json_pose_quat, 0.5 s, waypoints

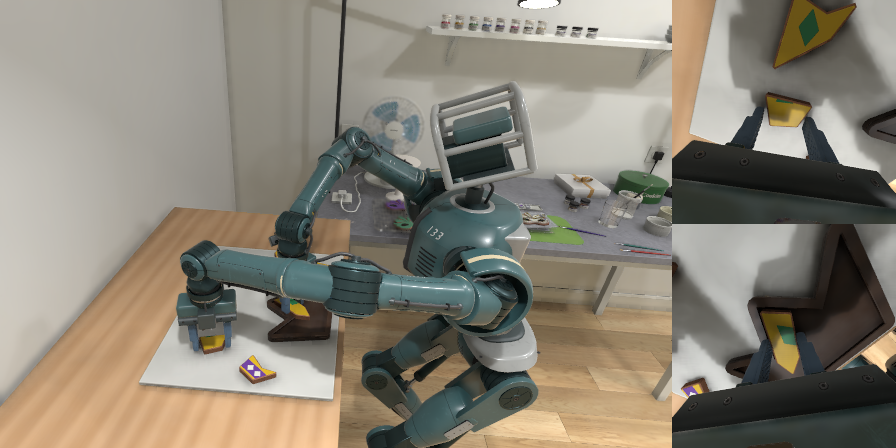R 438 89 39, 0 0 -100, -67 -74 0, 35. L 599 214 31, 0 0 -100, -98 -19 0, 54. Base. Camera 383 867 695, -4 -87 -49, -100 2 6
{"right": {"position": [0.438, 0.089, 0.039], "rotation": [0.001, -0.934, 0.357, 0.001], "gripper": 0.035}, "left": {"position": [0.599, 0.214, 0.031], "rotation": [0.000, 0.771, -0.636, 0.000], "gripper": 0.054}, "base": [0.000, 0.000, 0.000]}

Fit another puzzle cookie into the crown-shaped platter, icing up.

{"right": {"position": [0.438, 0.089, 0.038], "gripper": 0.031}, "left": {"gripper": 0.045}}
